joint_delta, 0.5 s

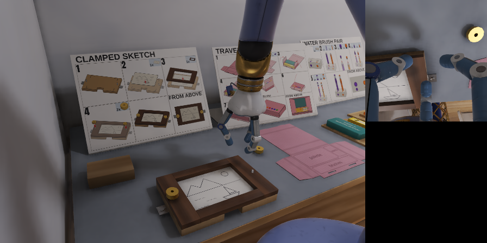R joints -25 31 -48 116 32 46 90, 453 -99 73, 0 0 -100, -68 -74 0, 45, tips 0 -30 146, 26 15 146, -26 15 147. Torso joints 492. Base. Camera 61 313 396, 78 -46 -43, -50 -86 1

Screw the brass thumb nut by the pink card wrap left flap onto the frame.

R669560564406499520284500t500500500i499500500m500500500 B500500500
